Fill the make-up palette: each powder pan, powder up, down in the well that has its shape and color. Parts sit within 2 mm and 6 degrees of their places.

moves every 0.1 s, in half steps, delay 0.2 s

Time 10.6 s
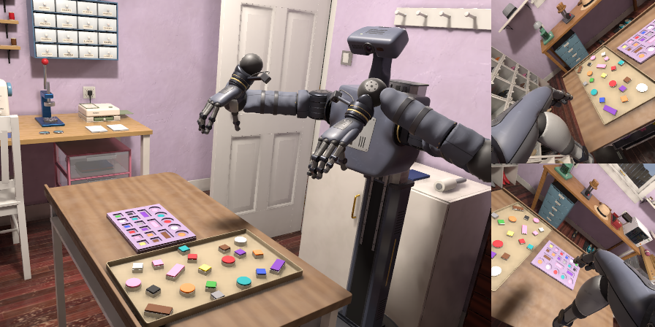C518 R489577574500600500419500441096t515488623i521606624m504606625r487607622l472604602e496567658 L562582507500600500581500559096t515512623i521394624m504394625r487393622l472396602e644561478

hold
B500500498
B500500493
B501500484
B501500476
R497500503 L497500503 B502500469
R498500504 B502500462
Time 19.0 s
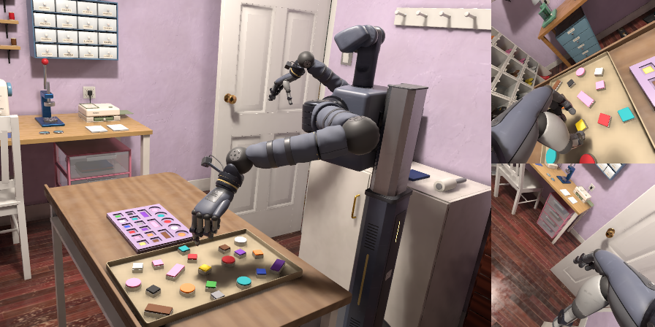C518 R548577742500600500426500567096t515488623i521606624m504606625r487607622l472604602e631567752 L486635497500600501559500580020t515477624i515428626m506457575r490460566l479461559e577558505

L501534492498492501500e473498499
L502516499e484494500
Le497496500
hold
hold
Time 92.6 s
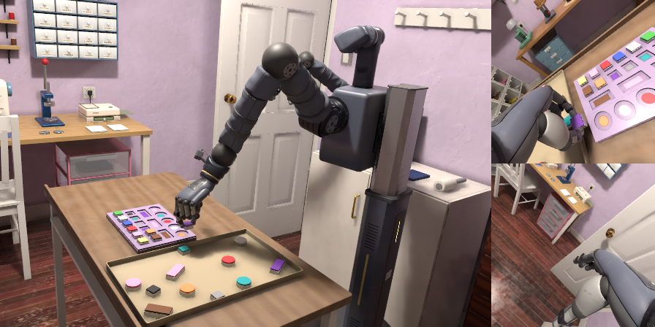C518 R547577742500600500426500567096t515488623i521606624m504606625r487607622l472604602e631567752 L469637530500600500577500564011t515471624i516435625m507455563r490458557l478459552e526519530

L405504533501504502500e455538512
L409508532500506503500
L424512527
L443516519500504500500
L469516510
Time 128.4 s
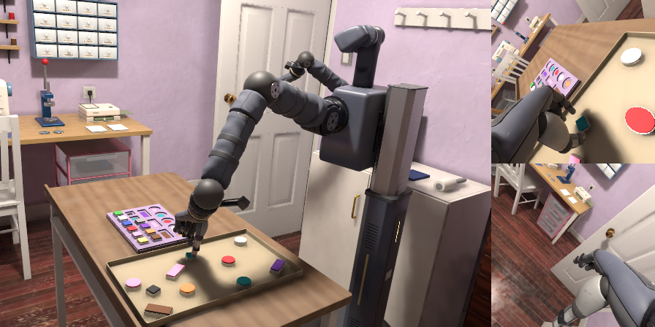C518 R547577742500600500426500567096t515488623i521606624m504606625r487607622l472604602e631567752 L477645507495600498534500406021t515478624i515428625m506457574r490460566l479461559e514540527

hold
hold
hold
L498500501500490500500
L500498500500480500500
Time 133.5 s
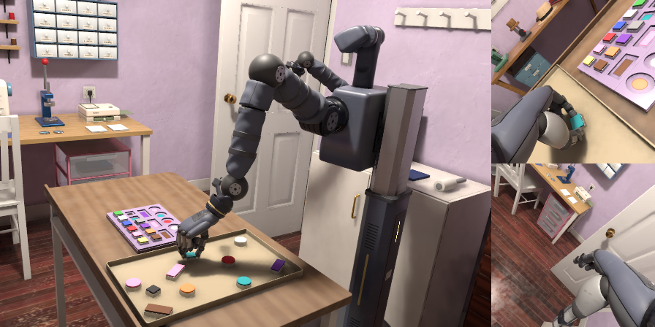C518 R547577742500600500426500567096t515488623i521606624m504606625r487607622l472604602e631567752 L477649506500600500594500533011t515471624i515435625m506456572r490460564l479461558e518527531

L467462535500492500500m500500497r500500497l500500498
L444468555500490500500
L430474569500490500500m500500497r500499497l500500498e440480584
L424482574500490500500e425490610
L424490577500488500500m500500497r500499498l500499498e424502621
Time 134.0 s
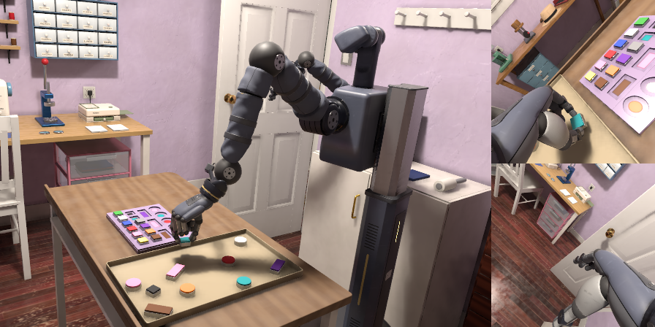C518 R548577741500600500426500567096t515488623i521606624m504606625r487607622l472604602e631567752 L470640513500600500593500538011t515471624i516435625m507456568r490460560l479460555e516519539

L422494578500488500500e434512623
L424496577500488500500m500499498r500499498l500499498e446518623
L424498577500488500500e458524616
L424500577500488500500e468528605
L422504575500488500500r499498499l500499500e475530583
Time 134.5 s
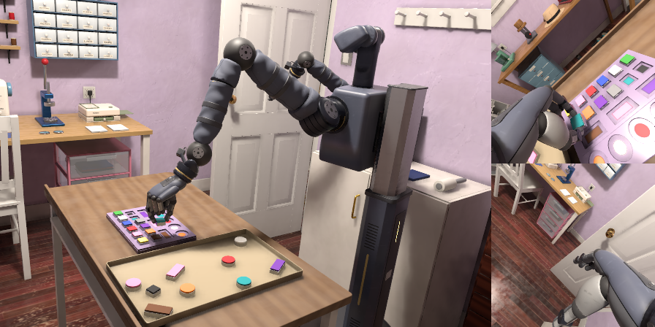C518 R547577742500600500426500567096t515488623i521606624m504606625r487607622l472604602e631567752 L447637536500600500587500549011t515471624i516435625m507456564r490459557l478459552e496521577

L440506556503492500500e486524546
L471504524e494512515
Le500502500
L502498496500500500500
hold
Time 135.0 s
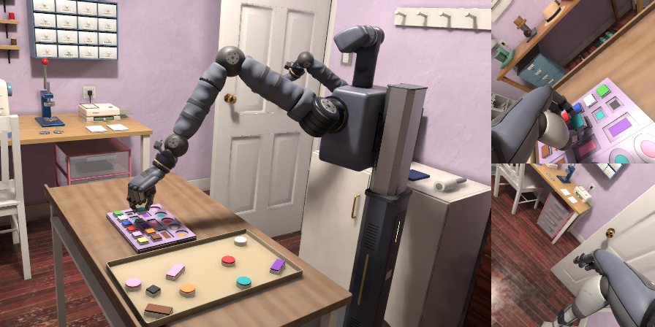C518 R547577742500600500426500567096t515488623i521606624m504606625r487607622l472604602e631567752 L433638550500600501584499555011t515471624i516435625m507455563r490457555l478458551e492526588

L500498500
L500494500
L501478492
L500458482
L502454480
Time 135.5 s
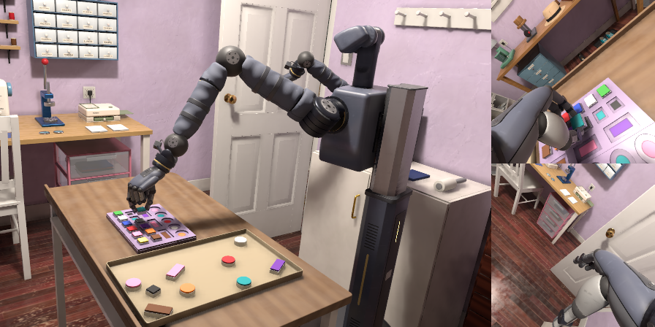C518 R547577742500600500426500567096t515488623i521606624m504606625r487607622l472604602e631567752 L433638550501600501584499555011t515471624i516435625m507455563r489457556l478458551e493526588

L502460483
L501476489
hold
hold
hold
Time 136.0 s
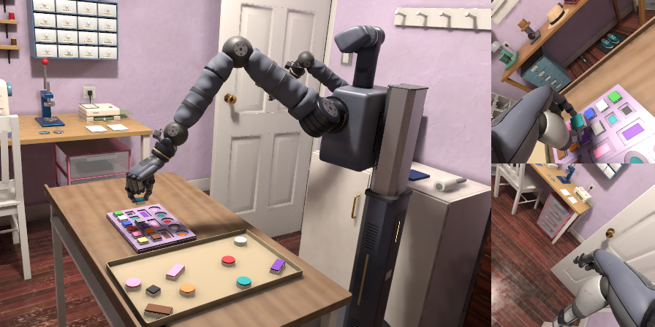C518 R548577742500600500426500567096t515488623i521606624m504606625r487607622l472604602e631567752 L433628546500600501584499555011t515471624i516435625m507455563r489457556l478458551e497518583

L495500509499496493500
L488502517498492488500
L483506527498492491500t502489497m500500499e490512513
L480514532499494496500e491514511
L480520535498496501500e487518513
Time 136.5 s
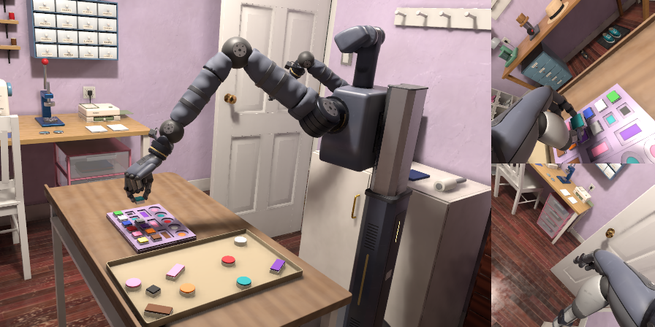C518 R548577741500600500426500567096t515488623i521606624m504606625r487607622l472604602e631567752 L431628548506600500581495558011t515471624i516435625m507455563r489457556l478458551e496519584

L481524534499500506500e489520515
L486520524499502508500e491516511
L490516516501502510500e494512505
L496512511502502509500e495508504
L499506506e498504504
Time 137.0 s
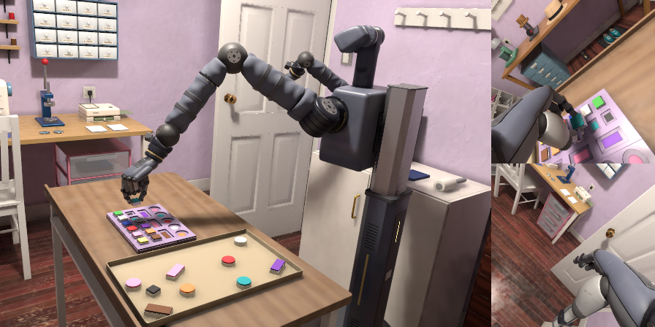C518 R547577742500600500426500567096t515488623i521606624m504606625r487607622l472604602e631567752 L427634556503600499581499559011t516471624i516435625m507455562r489457556l478458551e494524587

hold
hold
hold
hold
L502500493e501498486
L504500486499498498500e505494465
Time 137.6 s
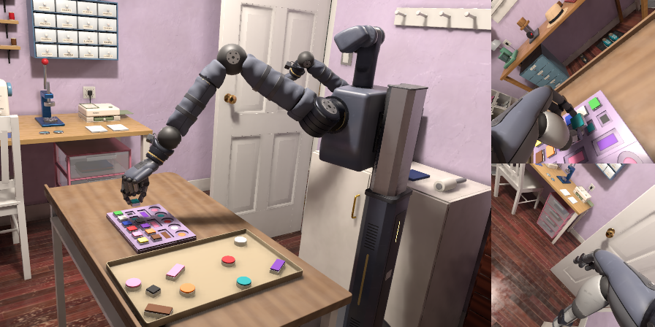C518 R547577742500600500426500567096t515488623i521606624m504606625r487607622l472604602e631567752 L426635557500600500581500558011t516471624i516435625m507455562r489457556l478458551e493525588

L506500479e507492442
L508500475499498498500e511494423
L508502475499498498500e516500406
L509506480497498497500e521510394
L505506488499500498500e524522389
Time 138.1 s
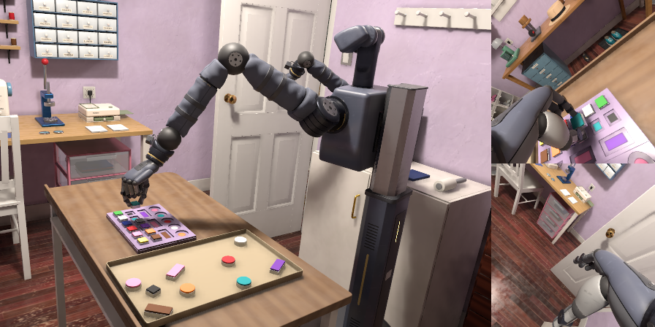C518 R547577742500600500426500567096t515488623i521606624m504606625r487607622l472604602e631567752 L427635552501600499580500559011t516471624i516435625m507455562r489457556l478458551e495523576

L503508497e528536390
L499506506500502500500e528550399
L496504514501502502500e527558410
L493500519e521566425
L494500524501502502500e517566442
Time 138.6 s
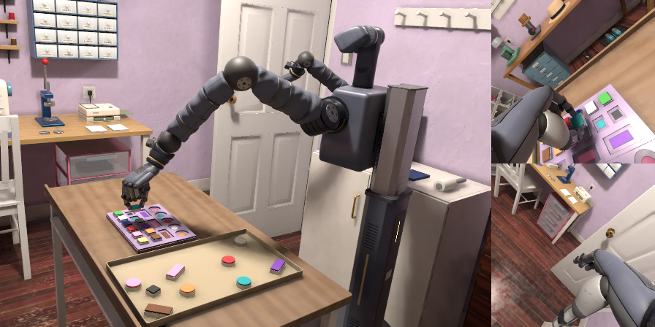C518 R547577741500600500426500567096t515488623i521606624m504606625r487607622l472604602e631567752 L428637551502600498581500559011t516471624i516435625m507455562r489457556l478458551e501531548

L492498522501502502500e512558459
L494496518503500503500e510546471
L497496513e506528485
L499498508e504516492
Le498502501
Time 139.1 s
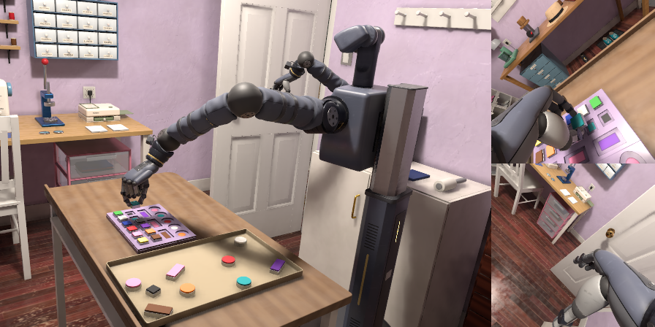C518 R547577742500600500426500567096t515488623i521606624m504606625r487607622l472604602e631567752 L426636556500600500581500559011t516471624i516435625m507455562r489457556l478458551e505546533

hold
hold
hold
L502512499
L502526499500502500500
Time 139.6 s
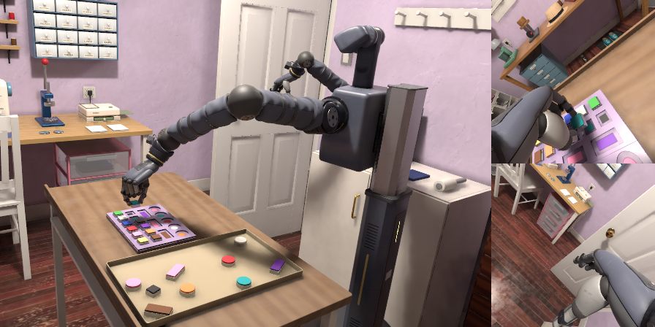C518 R547577742500600500426500567096t515488623i521606624m504606625r487607622l472604602e631567752 L426636557500600500581500559011t516471624i516435625m507455562r489457556l478458551e506548532

L500530500
L499526498
L499518498t500490498
L500508500
L501502502
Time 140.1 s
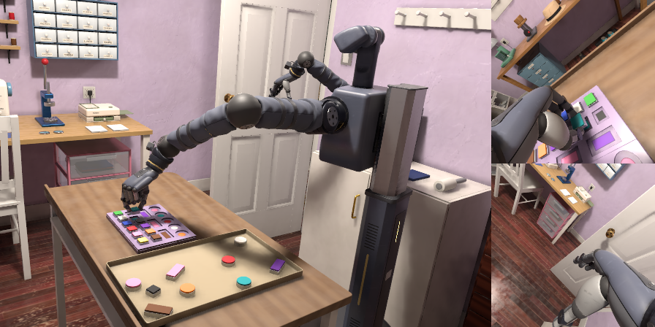C518 R547577741500600500426500567096t515488623i521606624m504606625r487607622l472604602e631567752 L426642557500600500582500558011t516471624i516435625m507455562r489457556l478458551e505555531

hold
hold
hold
L500508500500498500500
L501516502
L503518500
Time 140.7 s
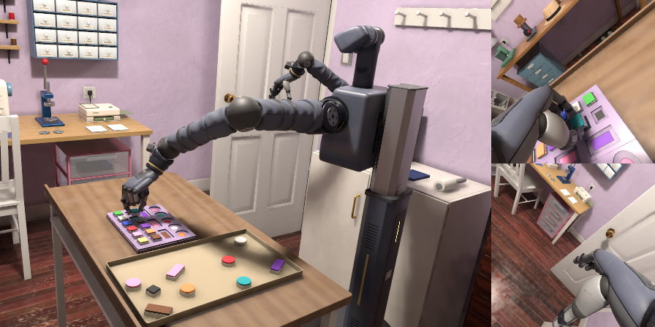C518 R547577742500600500426500567096t515488623i521606624m504606625r487607622l472604602e631567752 L426643557500600500581500558011t515471624i516435625m507455562r489457556l478458551e505557531

L500512500
L500508500
L500508500
hold
hold
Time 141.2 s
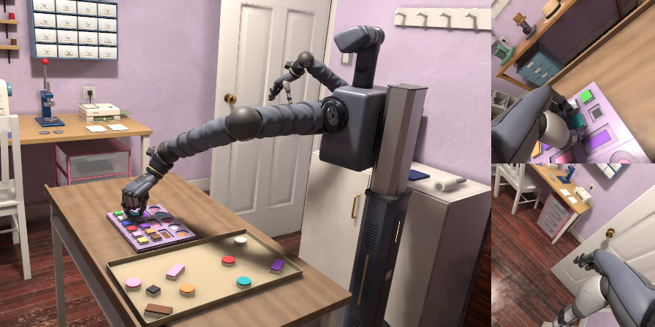C518 R547577742500600500426500567096t515488623i521606624m504606625r487607622l472604602e631567752 L426646557500600500581500559011t515471624i516435625m507455562r489457556l478458551e506562529

hold
Lt501494499i501505499
Lt500499500i500501500
L501498502t500502500i500498500
L501496502t500503500i500497500
L500492500t500503500i500497500
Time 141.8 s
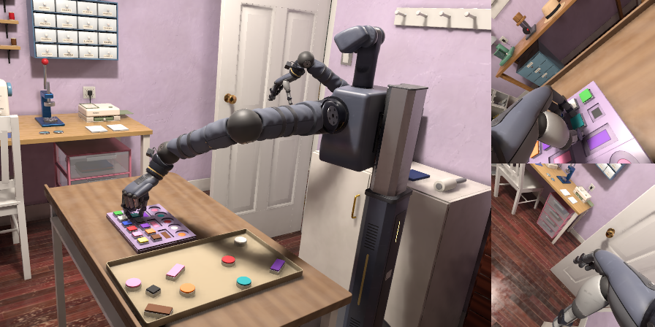C518 R548577742500600500426500567096t515488623i521606624m504606625r487607622l472604602e631567752 L426647557500600500581500559012t516472625i516435626m507455562r489457556l478458551e506564529

L500486500
L501474502t500502500i500499500m500500501r500501501l500500501
L503464497m500501503r500501502
L509468474502496499500m500501507r501503503l501502505
L519478445502492499500m500502507r500502505l501501503
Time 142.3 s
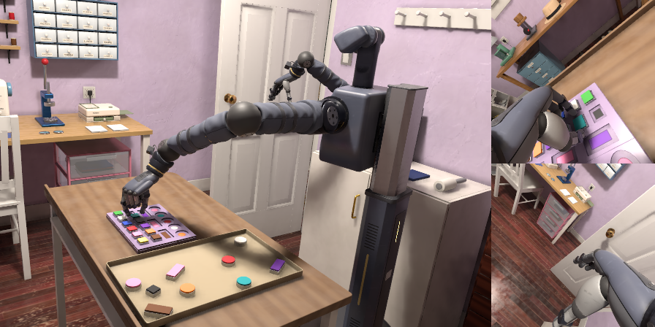C518 R547577742500600500426500567096t515488623i521606624m504606625r487607622l472604602e631567752 L426644557500600500581500559018t515476625i516431626m507455563r490457556l478458551e505557531

L530484418500490500500t500499500m500500506l501503504
L537488401500490500500m500500505l501501504
L539492394499488498500m500500502r500500502l501501503
L539496394499488498500m500500502r500500502
L538498395499488498500r500500502l500500502
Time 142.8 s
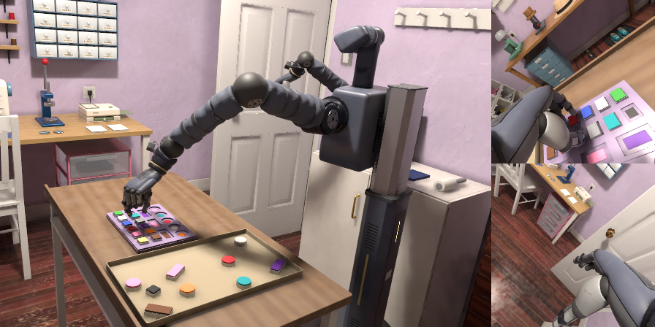C518 R547577742500600500426500567096t515488623i521606624m504606625r487607622l472604602e631567752 L432638541500600501577500564017t515476625i516431626m507457572r490460561l478461557e509538533

L538498395500488500500i499500500r500500502e513472503
L539500394500488500500r500500502
L539500394497488500500r500500502
L539502397499490498500
L539504397500490500500
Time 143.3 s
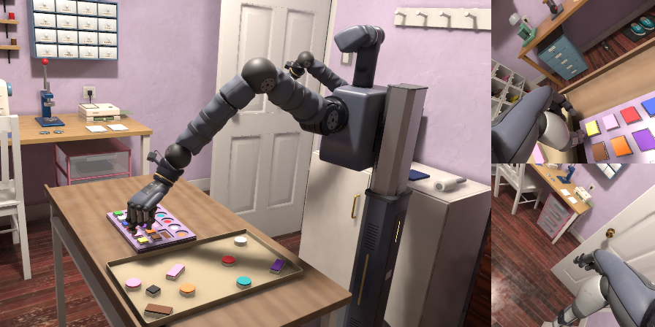C518 R547577742500600500426500567096t515488623i521606624m504606625r487607622l472604602e631567752 L443637512500600501569499572017t515475625i515431626m507457574r490460565l478461560e514529533

L538506395500488500500
L538508395499488498500
L538510395497488500500
L536514400498488501500
L530518418500490500500
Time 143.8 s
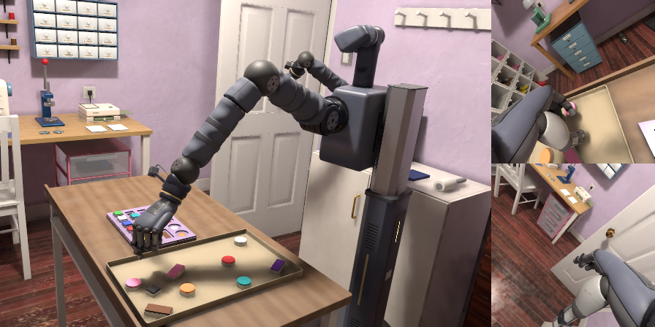C518 R547577742500600500426500567096t515488623i521606624m504606625r487607622l472604602e631567752 L453639484500600501561499579017t515475625i515431626m507457574r490460566l478461560e515532530

L521522438500492500500
L513522466
L504516489
L500508500
hold
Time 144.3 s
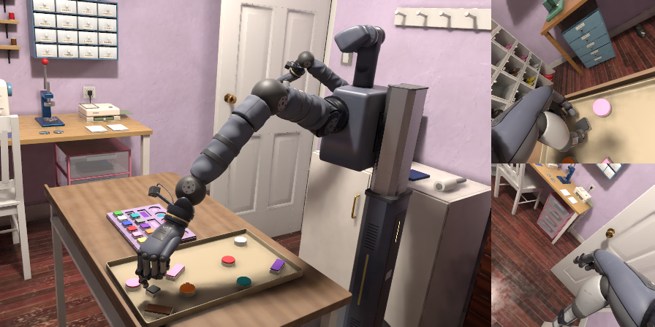C518 R548577741500600500426500567096t515488623i521606624m504606625r487607622l472604602e631567752 L460644464500600501555499584017t515475625i515431626m507457574r490460566l478461560e520542521

hold
hold
L500512500t500502500i500498500
L503524500
L503522500
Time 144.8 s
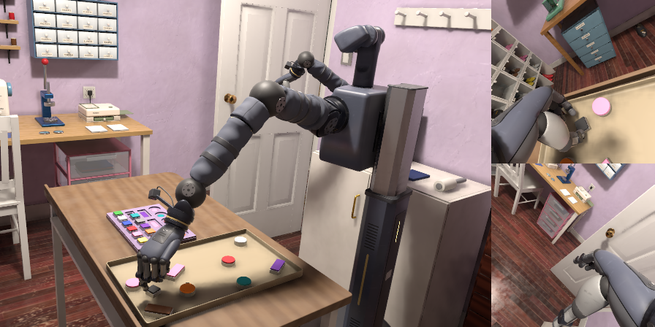C518 R548577742500600500426500567096t515488623i521606624m504606625r487607622l472604602e631567752 L460645464500600500555500584017t515475625i515431626m507457574r490460566l478461560e519543522

L500512500
L500506500
hold
hold
Lt500494500i500505500
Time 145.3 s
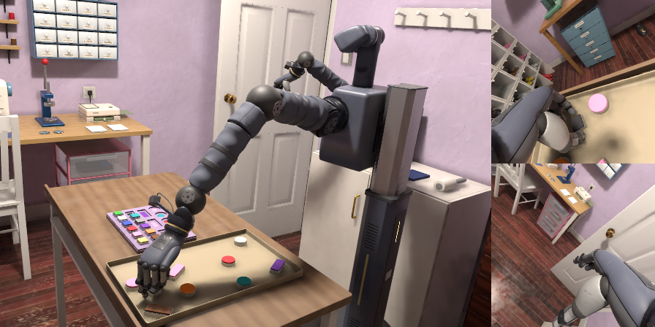C518 R547577742500600500426500567096t515488623i521606624m504606625r487607622l472604602e631567752 L460649464500600500555500584020t515477625i515429626m507457574r490460566l478461560e518546522

Li500506500
Lt500494500i500506500
Lt500494500i501506500
Lt500497499i501504499
Lt500493498i501508498m500500499r500500499l501500498
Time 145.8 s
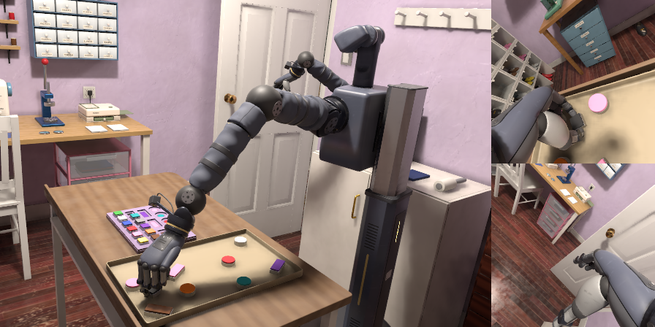C518 R547577742500600500426500567096t515488623i521606624m504606625r487607622l472604602e631567752 L460649464500600500555500584012t515472625i515433626m507457574r490460566l478461560e518546522

Lt500489496i501512496m500500497r500500497l501500497
Lt501488496
L500496500t501487497i502512497m500500497r500500497l501500497
L500482500m500500497r500500497
L500468503m500500497l501500498
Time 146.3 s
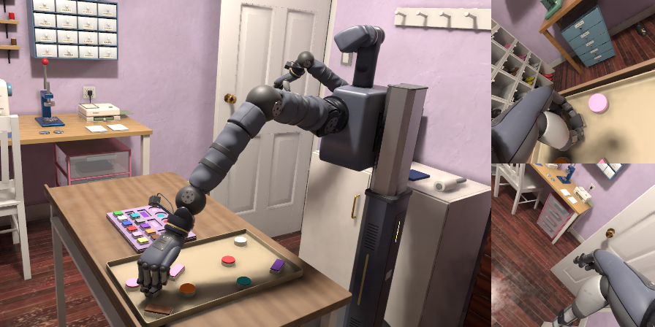C518 R547577742500600500426500567096t515488623i521606624m504606625r487607622l472604602e631567752 L460649464500600500555500584011t515471624i515435625m507457571r490460563l479461557e518546522

L491464523500502500500m500500497r500500497l500500498
L481466549500506500500
L469474575500508500500i501513496m500500497r500499497l500500498
L462480595500510500500
L460486601502512499500m500500497r500499498l500499498
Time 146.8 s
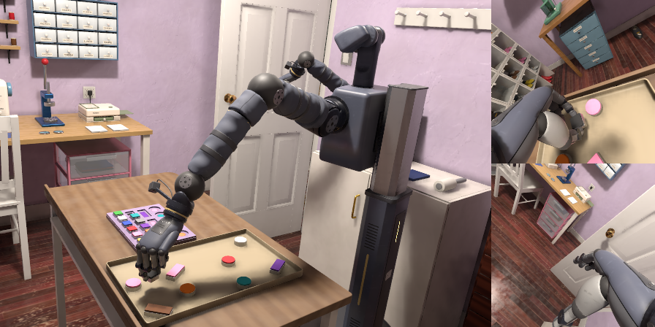C518 R548577741500600500426500567096t515488623i521606624m504606625r487607622l472604602e631567752 L457641471500600500557500582010t515471625i516435626m507457567r490460559l479461554e518538524

L461490603502512499500e484472531
L462492602500510500500e491480523
L461494600500510500500t502488497m500499499r500499499l500499499e496488514
L460494601501510502500e495496507
L460496601501510502500e492500506
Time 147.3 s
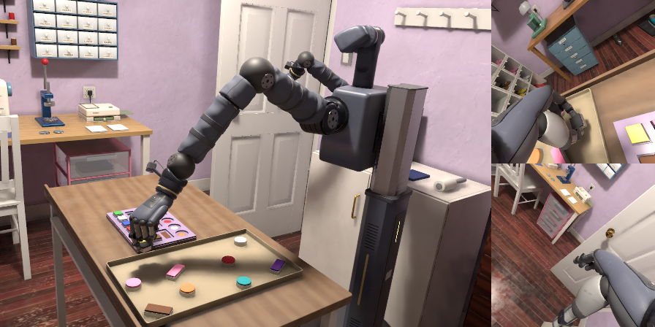C518 R548577742500600500426500567096t515488623i521606624m504606625r487607622l472604602e631567752 L447638499501600500565500576010t515471625i515435625m507457563r490459557l478460552e512530534

L461498600502512499500r499498499l500499500
L461498600502512499500
L460500601500510500500
L460502601500510500500e480530504
L458502600501510502500e477536506
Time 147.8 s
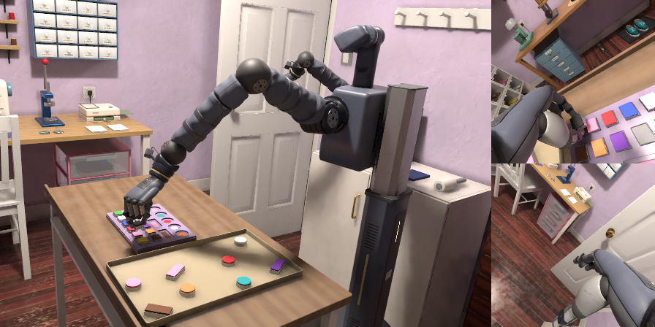C518 R547577742500600500426500567096t515488623i521606624m504606625r487607622l472604602e631567752 L436637526501600500572500569011t516471625i515435625m507456563r490457556l478458551e510531536

L458504600501512502500e475546505
L461506600500512500500e474554506
L462506595501510502500e470552514
L466510581501508502500e469532528
L474512566503506500500
